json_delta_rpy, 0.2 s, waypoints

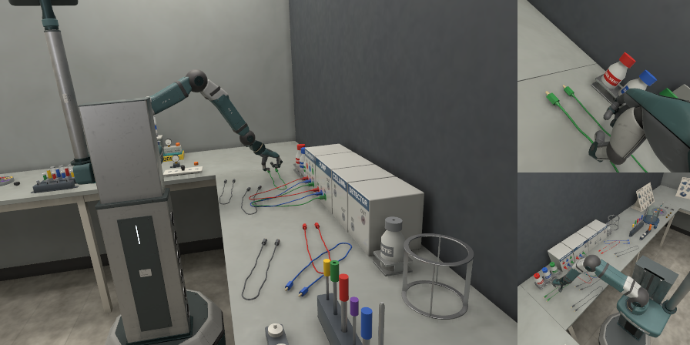R 250 -620 42, 11 -5 -99, 14 -99 6, 14, tips 17 26 107, 18 68 108, 6 43 74. Base. Camera -1487 -340 588, 95 -11 -30, -14 -99 -8

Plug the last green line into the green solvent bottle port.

{"arm": {"position": {"x": 20.3, "y": 3.5, "z": -6.4}, "rotation": {"roll": 0.7, "pitch": -7.3, "yaw": -6.6}, "thumb": {"thumb_x": 0.1, "thumb_y": 0.3, "thumb_z": 0.0}, "index": {"index_x": 0.0, "index_y": -0.4, "index_z": 0.0}, "middle": {"middle_x": 0.5, "middle_y": 0.3, "middle_z": 0.4}}, "base": {"forward": -0.2, "left": 0.0, "turn_left": 0.0}}
